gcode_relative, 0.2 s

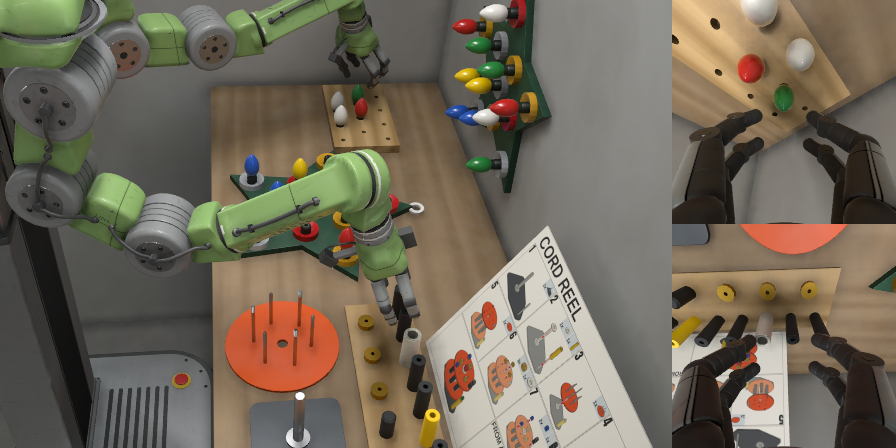R 541 -270 972, 34 0 -94, 0 100 0, 61, tips 18 -38 147, 18 38 147, -18 38 147, -18 -38 146. L 591 439 937, 24 25 -94, -71 70 0, 48, tips 18 32 147, 18 -32 147, -18 -32 147, -18 32 147. Base. Camera 292 -1079 1879, 13 73 -67, 99 -12 6

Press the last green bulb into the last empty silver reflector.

T1 G91 G1 X0.0 Y0.0 Z0.0 A0.0 B0.0 C0.0 S60.7
